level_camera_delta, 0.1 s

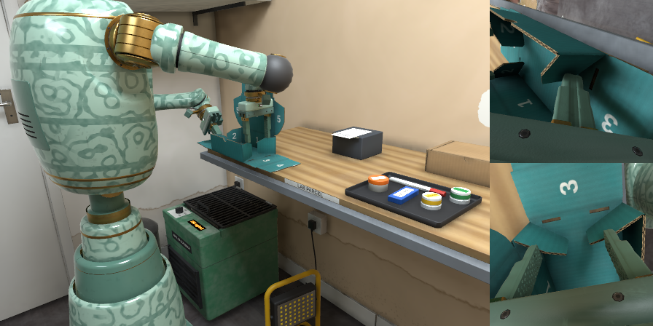R 26 305 1200, 1 100 -1, -82 1 -57, 72. L -108 344 1333, 42 64 -64, -37 77 53, 0. Base. Camera 396, -2 31 95, 100 5 0

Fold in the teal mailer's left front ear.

R500507499499500501501 L503500474500500500500 B500500500
